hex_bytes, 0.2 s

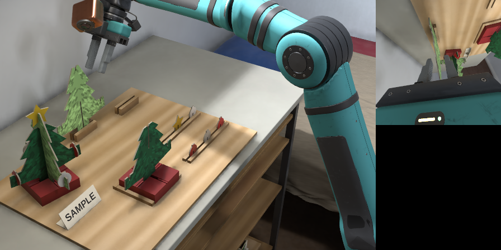R -223 659 1197, -30 82 -48, 85 0 -53, 30. Camera 842, 1 57 82, 100 -1 0

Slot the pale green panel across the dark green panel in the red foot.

8037D8917800800800BAA
